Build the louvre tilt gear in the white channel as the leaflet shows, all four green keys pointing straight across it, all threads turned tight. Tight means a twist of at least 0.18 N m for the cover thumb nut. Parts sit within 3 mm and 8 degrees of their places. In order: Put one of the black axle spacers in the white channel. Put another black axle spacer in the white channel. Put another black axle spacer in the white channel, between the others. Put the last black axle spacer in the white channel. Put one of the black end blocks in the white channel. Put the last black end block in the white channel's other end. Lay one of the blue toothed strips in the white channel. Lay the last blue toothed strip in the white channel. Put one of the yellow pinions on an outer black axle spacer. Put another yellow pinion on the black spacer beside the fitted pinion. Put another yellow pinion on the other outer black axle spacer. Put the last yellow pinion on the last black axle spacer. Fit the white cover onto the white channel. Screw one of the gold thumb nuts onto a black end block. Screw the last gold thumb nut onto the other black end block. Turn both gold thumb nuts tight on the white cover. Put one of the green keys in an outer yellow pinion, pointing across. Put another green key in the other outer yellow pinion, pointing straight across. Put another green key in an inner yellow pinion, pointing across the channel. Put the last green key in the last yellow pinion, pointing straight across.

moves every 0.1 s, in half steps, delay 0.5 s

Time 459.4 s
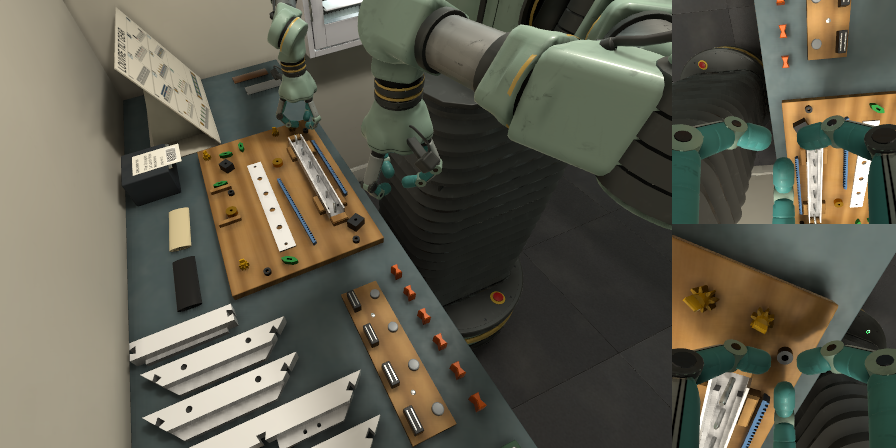C550 R463641459500600500597500524024t500480633i517510633m483510633e464568528 L512599355500600500433500426024t500520633i517490633m483490633e552537297

hold
hold
hold
Rt500505500i496497500m504497500
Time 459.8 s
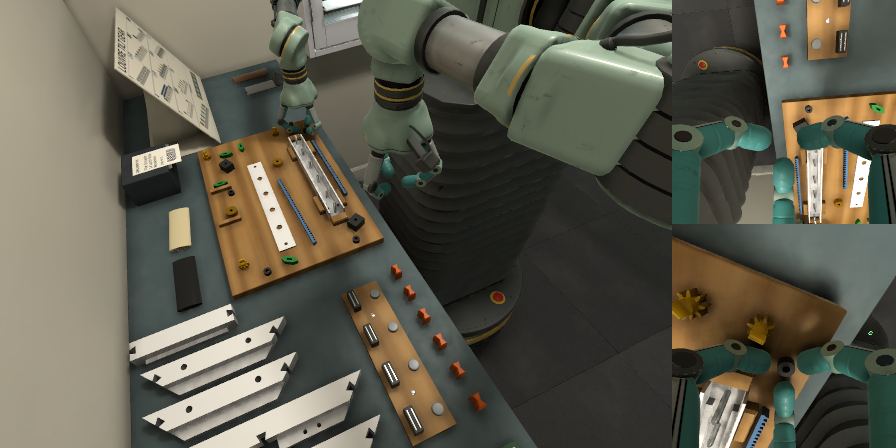C550 R463645459500600500597500524024t500480633i517510633m483510633e464570528 L512599355500600500433500426024t500520633i517490633m483490633e552537297

R503500501
Rt500505500i495497500m505497500
Rt500505500i495497500m505497500
Ri495497500m505497500
Rt500500499i499500499m501500499
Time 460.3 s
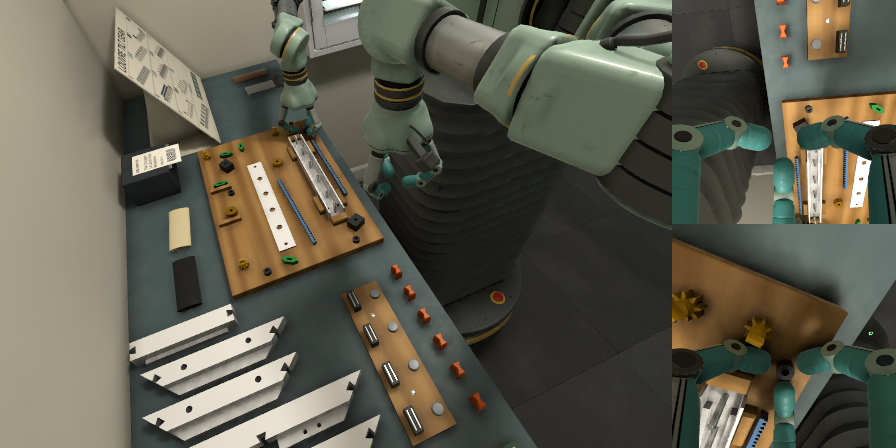C550 R464646459500600500597500524024t500480633i517510633m483510633e464571528 L512599355500600500433500426024t500520633i517490633m483490633e552537297

Rt500501498i497498497m503498497
R501496502t500502497i496498496m504498496
R500482500t500503498
R500464496i496498498m504498498
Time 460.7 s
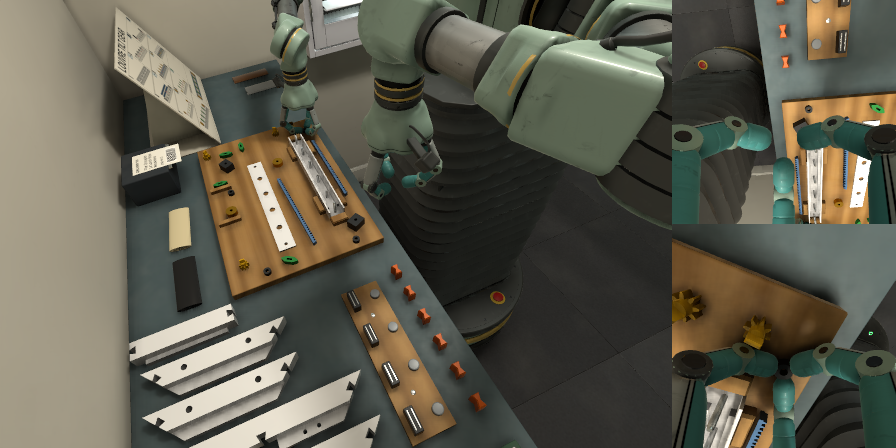C550 R464646459500600500597500524012t500486633i512507633m488507633e464571528 L512599355500600500433500426024t500520633i517490633m483490633e552537297

R503450473e479470474
R503444447e467474446
R502450416
R503464396
